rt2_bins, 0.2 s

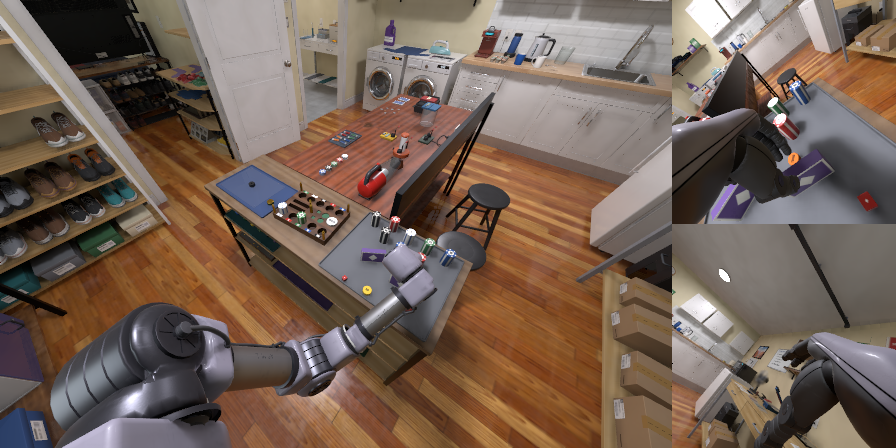R 318 -250 189, 88 0 -47, 47 0 88, 96, tips 15 -12 123, 26 105 124, 5 106 125, -16 106 122, -40 102 103. L 589 266 94, 0 0 -100, -92 -38 0, 29, tips 15 -25 125, 22 -69 125, 5 -69 125, -11 -40 66, -27 -37 60. Base. Head 59 48. Camera 200 68 759, 34 57 -75, 86 -51 0

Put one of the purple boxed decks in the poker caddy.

0 128 128 128 128 128 128 0 128 128 128 128 128 128 128 128 128 128 128 128 128 128 128 127 129 122 128 128 125 177 128 128 128 128 128 128 128 128 128 128 128 128 128 128 128 128 128 128 128 128
